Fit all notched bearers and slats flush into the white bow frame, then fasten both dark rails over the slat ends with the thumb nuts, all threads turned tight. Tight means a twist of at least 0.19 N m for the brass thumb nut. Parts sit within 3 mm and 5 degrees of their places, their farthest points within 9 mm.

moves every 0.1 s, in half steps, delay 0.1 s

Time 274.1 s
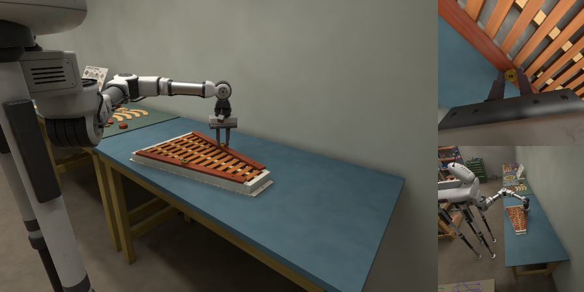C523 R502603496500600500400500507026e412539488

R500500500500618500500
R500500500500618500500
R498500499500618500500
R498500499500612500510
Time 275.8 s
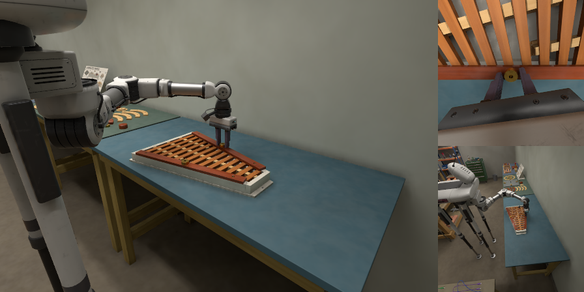C523 R502603496500600500413500549035e412540488

R500500500500382500500
R500500500500382500500
R500500500500380500500
R500500500500380500500
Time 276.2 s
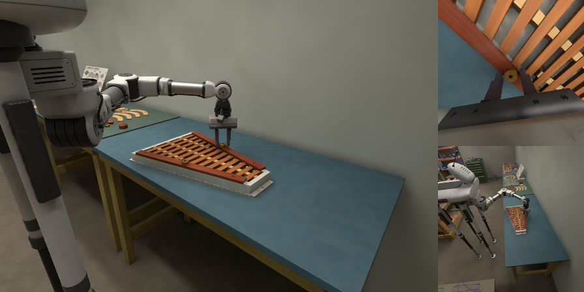C523 R502603496499600500405499468035e412538488

R500500500500382500500e500498500
R500500500500382500500
R500500500500382500500
R500500500500382500500
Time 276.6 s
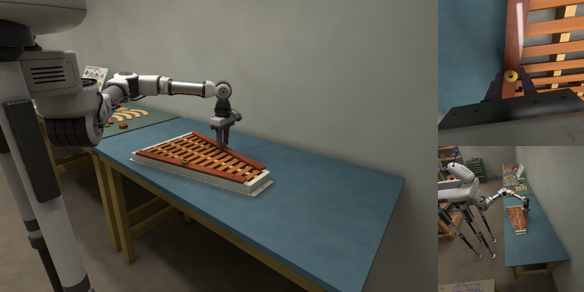C523 R502603496499600499461499408035e413537487

R502500501501382498500
R502500501502382501500
R500500500502382501500
R501500498500382500500
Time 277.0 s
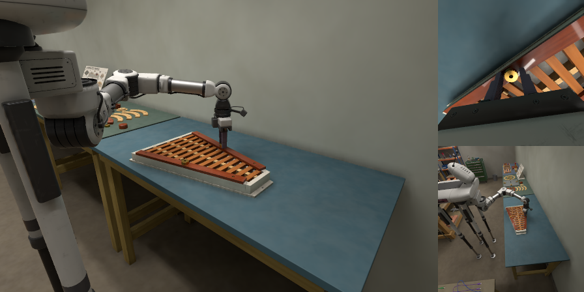C523 R502603496499600500542500409035e413534487

R500500500501382498500
R500498500500382500500
R500498500500382500500
R500500500500382500500
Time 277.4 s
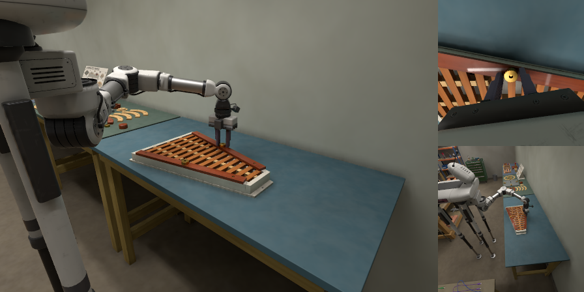C523 R502603496499600499595500470035e413531487

R500500500500382500500
R500500500500382500500e499490497
R500500500500382500500
R500500500500382500500
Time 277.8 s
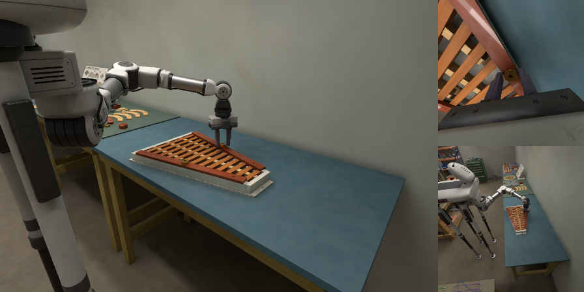C523 R502603496500600499586501551035e414528486

R500500500500382500500
R500500500500388500500
R500500500500428500500
R500498500500472500500
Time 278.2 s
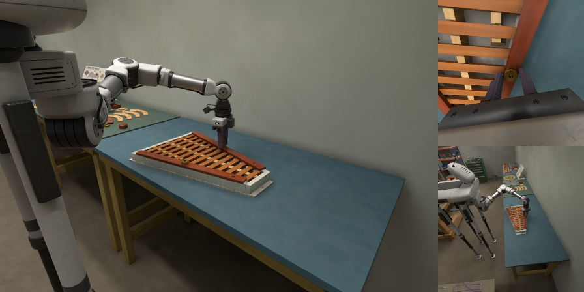C523 R502603496500600499524501597035e415524485

hold
R500500500500500500465
hold
hold
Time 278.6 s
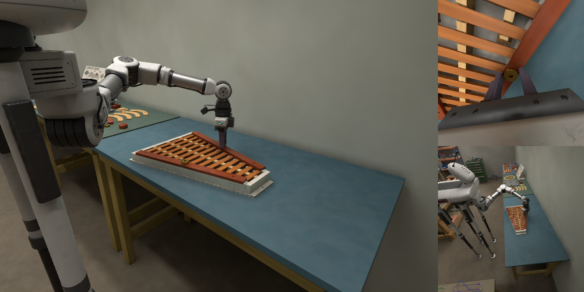C523 R502603496500600499519501598031e415524485

hold
hold
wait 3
R500502500500542500500
R500502500500586500500
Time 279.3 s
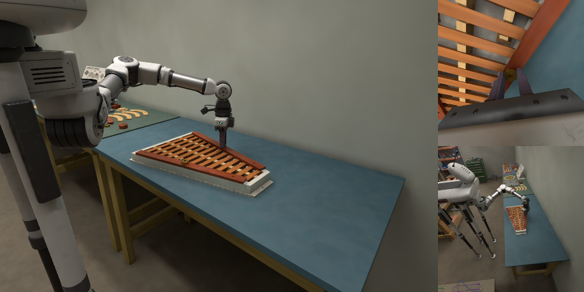C523 R502603496500600499521501598025e415524485

R500502500500608500500
R500502500500610500500
R500502500500612500500
R500502500500612500500
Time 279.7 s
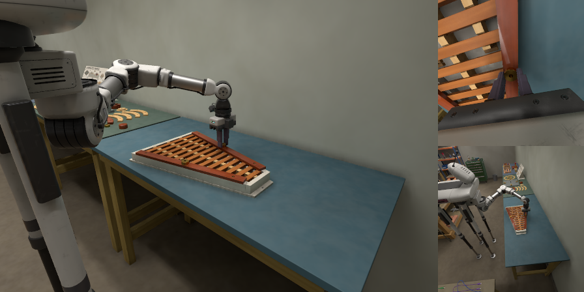C523 R502603496500600499582500557025e414528486

R499502502500610500500
R499502502500610500500
R500502500500610500500
R502502501500610500500
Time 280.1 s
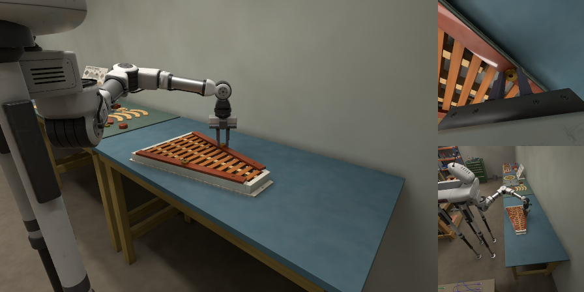C523 R502603496500600499598500482025e413531487

R502502501500610500500
R500502500500610500500
R500502500500610500500
R500502500500610500500e497520503
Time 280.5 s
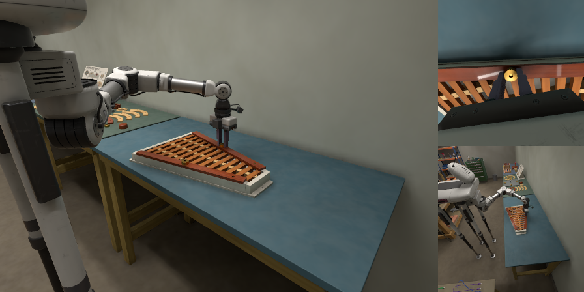C523 R502603496499600499558500418025e413533487

R500502500500610500500
R500502500500610500500
R500502500500612500500
R500502500500612500500
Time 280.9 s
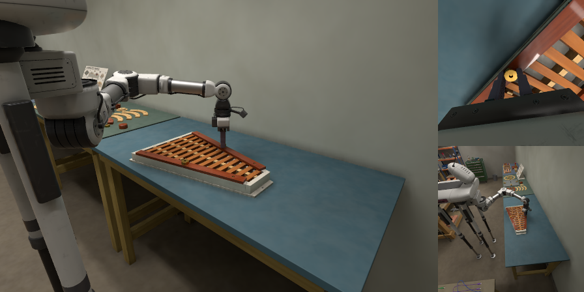C523 R502603496499600500484500401025e412537487

R500502500500610500500
R500502500500610500500
R500502500500610500500
R500502500500610500500
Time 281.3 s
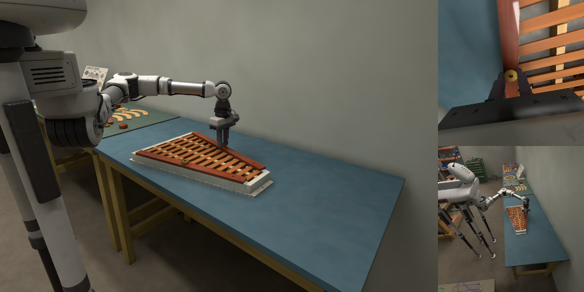C523 R502603496500600500419500442025e412538488

R500502500499610502500
R500502500499610502500
R500502500500610500500
R500502500500604500500
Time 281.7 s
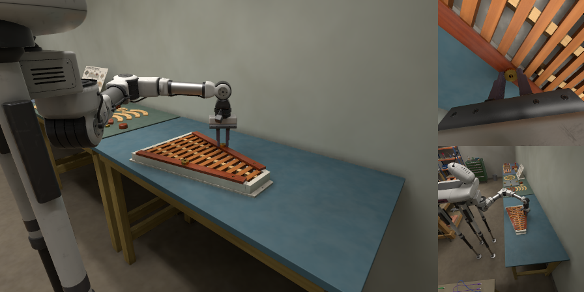C523 R502603496500600500401500515025e412540488

R500502500500568500500
R500502500500530500500
hold
hold
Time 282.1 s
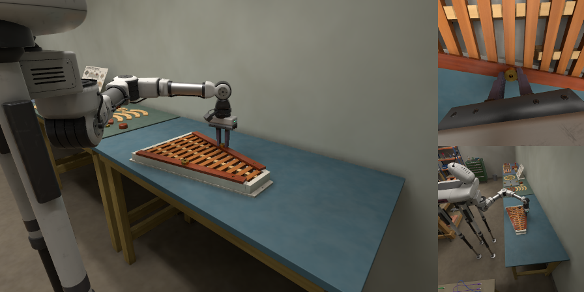C523 R502603496500600500414500551025e412540488

R500502500499548502500
R500502500499592502500
R500500500500614500500
R500500500500608500500
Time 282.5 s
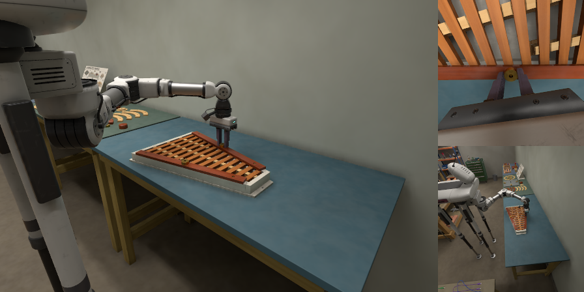C523 R502603496499600499440500580027e412541488

R500500500500570500500
R500500500500530500500
hold
hold
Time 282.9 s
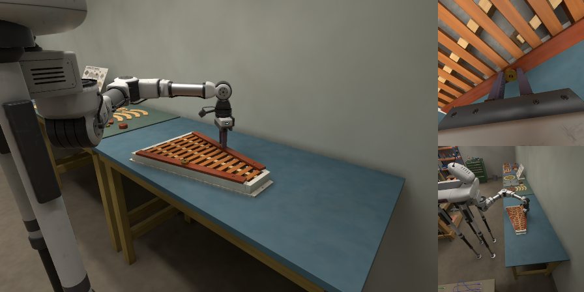C523 R502603496499600499475500597025e412541488

R500500500500504500514
hold
hold
hold
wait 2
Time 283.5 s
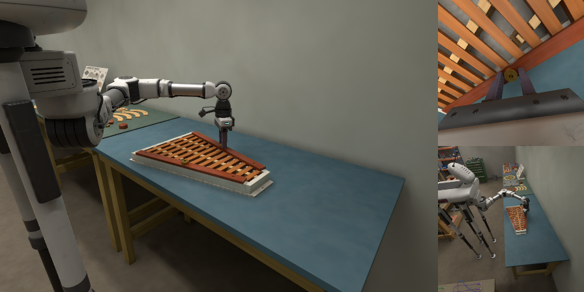C523 R502603496499600499477501597039e412541488

hold
hold
R498484499
R497464497500500500540
R492440492
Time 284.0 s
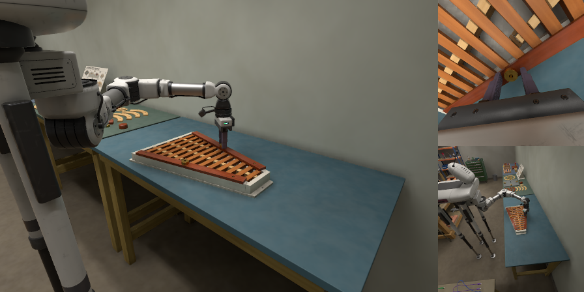C523 R502601496499600499477500597039e412539488

R488424486
R479416478
R473414471
R467420466
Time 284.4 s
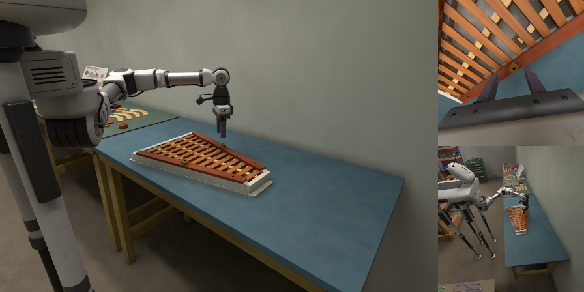C523 R498586492499600500477500597069e408531487

R467428464
R472446469
R479462478
R488482488
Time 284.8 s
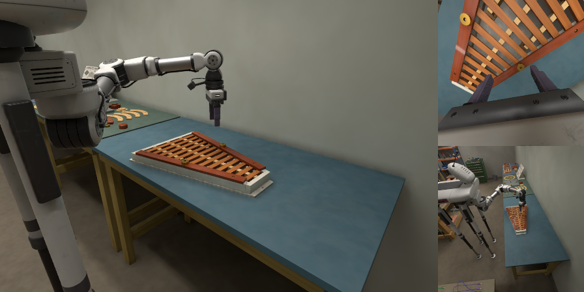C523 R492572486500600500477500597079e403525485

hold
hold
hold
hold
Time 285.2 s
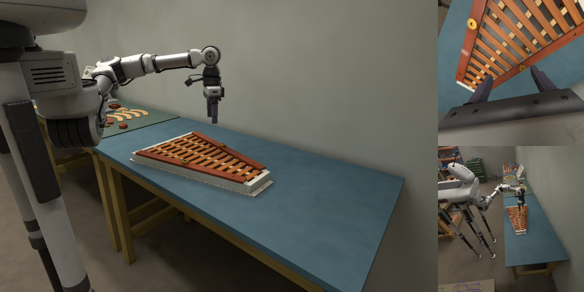C523 R491571485499600499477500597079e402524485

hold
hold
hold
hold
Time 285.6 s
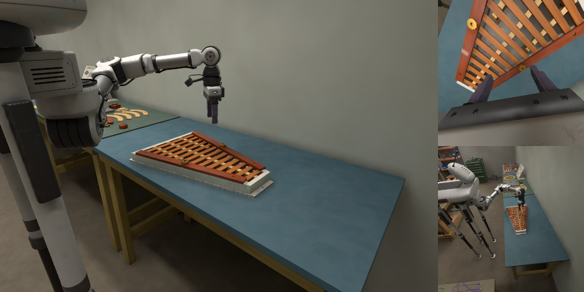C523 R491571485499600499477501597079e402524485

hold
hold
hold
hold
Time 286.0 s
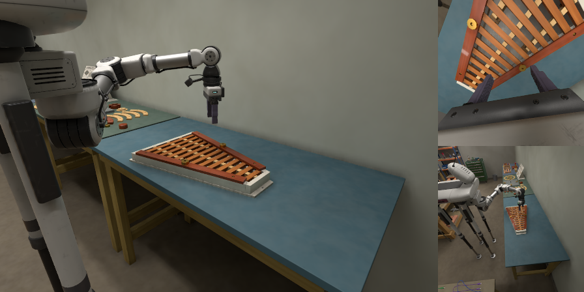C523 R491571485499600499477501597079e402524485

done
